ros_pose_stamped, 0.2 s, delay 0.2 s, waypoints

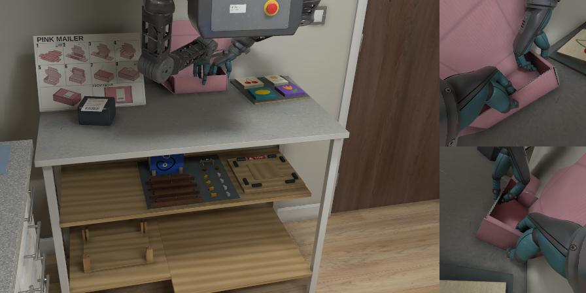R 582 -109 924, 0 0 -100, 16 99 0, 15, tips 16 34 122, 21 62 124, 4 66 124, -12 68 121. L 506 -4 952, 0 0 -100, -100 1 0, 0, tips 15 -37 124, 23 -49 124, 5 -50 125, -13 -49 122. Base. Camera -1503 495 1732, 85 -25 -47, -26 -96 4
right_pose: {position: {x: 0.5815, y: -0.1086, z: 0.9243}, orientation: {x: 0.079, y: 0.997, z: -0.002, w: 0.000}}
right_gripper: {position: 0.0155}
right_thumb: {thumb_x: 0.0162, thumb_y: 0.0336, thumb_z: 0.1223}
right_index: {index_x: 0.0211, index_y: 0.0625, index_z: 0.1238}
right_middle: {middle_x: 0.0042, middle_y: 0.0658, middle_z: 0.1240}
right_ring: {ring_x: -0.0124, ring_y: 0.0680, ring_z: 0.1212}
left_pose: {position: {x: 0.5063, y: -0.0043, z: 0.9523}, orientation: {x: -0.703, y: 0.712, z: 0.000, w: 0.001}}
left_gripper: {position: 0.0000}
left_thumb: {thumb_x: 0.0150, thumb_y: -0.0368, thumb_z: 0.1242}
left_index: {index_x: 0.0230, index_y: -0.0488, index_z: 0.1245}
left_middle: {middle_x: 0.0046, middle_y: -0.0495, middle_z: 0.1251}
left_ring: {ring_x: -0.0132, ring_y: -0.0489, ring_z: 0.1221}
base: {forward: 0.0000, left: 0.0000, turn_left: 0.000}

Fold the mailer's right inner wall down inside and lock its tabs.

right_pose: {position: {x: 0.5827, y: -0.1102, z: 0.9262}, orientation: {x: 0.080, y: 0.997, z: -0.002, w: 0.001}}
right_gripper: {position: 0.0000}
right_thumb: {thumb_x: 0.0164, thumb_y: 0.0476, thumb_z: 0.1186}
right_index: {index_x: 0.0201, index_y: 0.0534, index_z: 0.1218}
right_middle: {middle_x: 0.0042, middle_y: 0.0597, middle_z: 0.1231}
right_ring: {ring_x: -0.0124, ring_y: 0.0660, ring_z: 0.1212}
left_pose: {position: {x: 0.5095, y: -0.0045, z: 0.9547}, orientation: {x: -0.705, y: 0.709, z: -0.002, w: 0.001}}
left_thumb: {thumb_x: 0.0180, thumb_y: -0.0674, thumb_z: 0.1099}
left_index: {index_x: 0.0194, index_y: -0.0357, index_z: 0.1178}
left_middle: {middle_x: 0.0047, middle_y: -0.0443, middle_z: 0.1224}
left_ring: {ring_x: -0.0113, ring_y: -0.0409, ring_z: 0.1181}
base: {forward: 0.0005, left: 0.0000, turn_left: 0.000}
